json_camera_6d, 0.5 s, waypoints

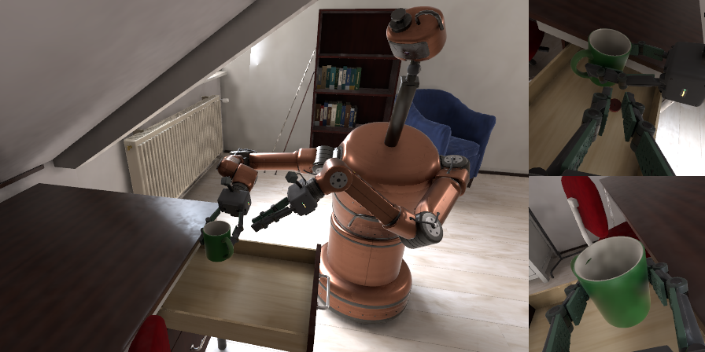R -138 188 929, -27 69 -67, -96 -13 26, 76. L -15 139 940, -81 53 26, 2 -42 91, 18. Camera 742, 1 -91 -42
{"right": {"position": [-0.138, 0.188, 0.929], "rotation": [-0.093, -0.713, -0.695, -0.958, -0.127, 0.258], "gripper": 0.076}, "left": {"position": [-0.015, 0.139, 0.940], "rotation": [-0.584, -0.742, -0.329, 0.017, -0.417, 0.909], "gripper": 0.018}}

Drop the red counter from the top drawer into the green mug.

{"right": {"position": [-0.138, 0.188, 0.929], "rotation": [-0.093, -0.713, -0.695, -0.958, -0.126, 0.258], "gripper": 0.068}, "left": {"position": [-0.119, 0.123, 0.899], "rotation": [-0.369, -0.845, -0.386, 0.002, -0.416, 0.909], "gripper": 0.040}}
